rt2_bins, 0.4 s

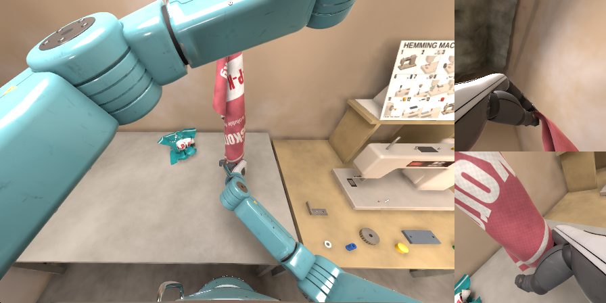R 551 2 125, 73 56 -40, 52 -83 -20, 18, tips 15 24 124, 15 70 125, 6 43 74. L 572 5 659, 80 51 -32, -15 -35 -92, 0, tips 11 -41 126, 18 -51 126, 6 -44 66. Base. Head 0 46. Camera 134 0 610, 70 0 -72, 0 -100 0

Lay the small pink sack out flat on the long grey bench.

0 130 130 134 128 128 128 207 128 128 128 128 128 128 128 128 128 128 128 128 128 128 128 254 128 128 128 128 128 128 128 128 128 128 128 128 128 128
